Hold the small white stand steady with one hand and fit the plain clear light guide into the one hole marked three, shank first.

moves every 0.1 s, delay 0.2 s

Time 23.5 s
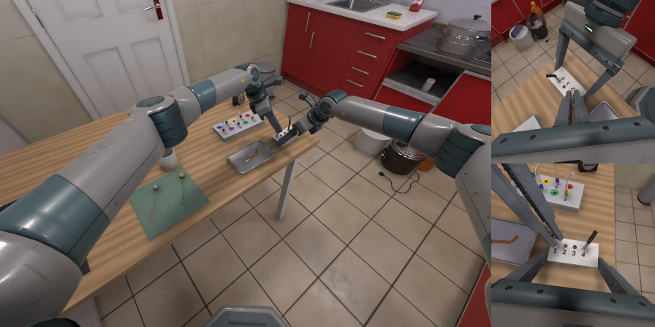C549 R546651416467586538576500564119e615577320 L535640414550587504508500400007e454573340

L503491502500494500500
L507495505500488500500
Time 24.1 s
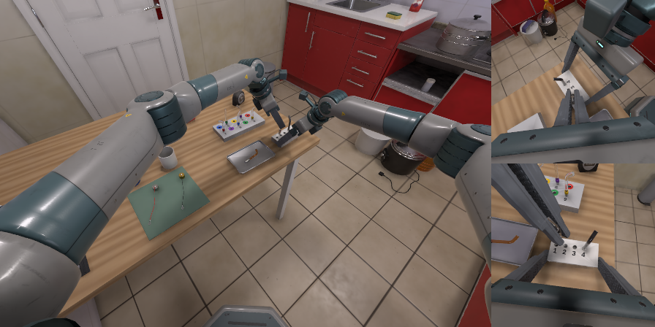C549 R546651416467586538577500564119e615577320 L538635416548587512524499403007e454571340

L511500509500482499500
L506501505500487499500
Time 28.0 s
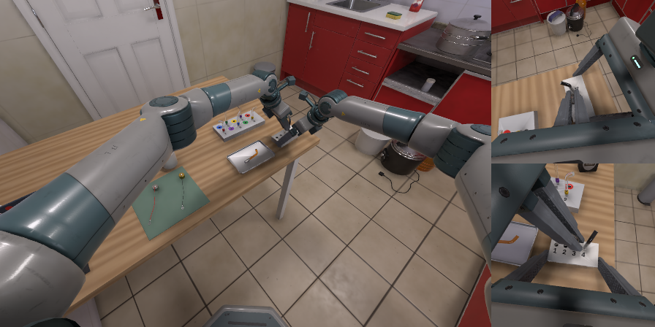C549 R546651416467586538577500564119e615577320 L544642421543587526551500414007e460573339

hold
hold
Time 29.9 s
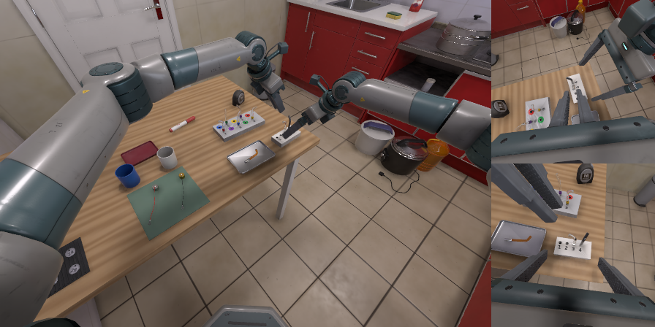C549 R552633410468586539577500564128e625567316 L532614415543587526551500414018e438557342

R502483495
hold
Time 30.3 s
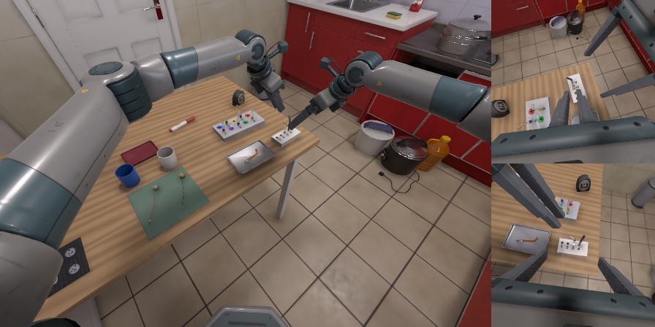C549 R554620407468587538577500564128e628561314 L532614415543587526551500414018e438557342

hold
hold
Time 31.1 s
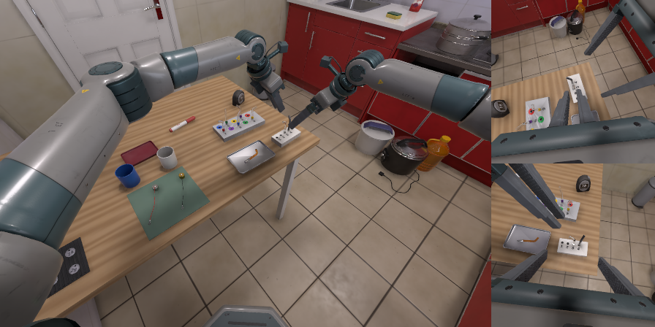C549 R554620407468587538577500564128e628561314 L532614415543587526551500414018e438557342

done
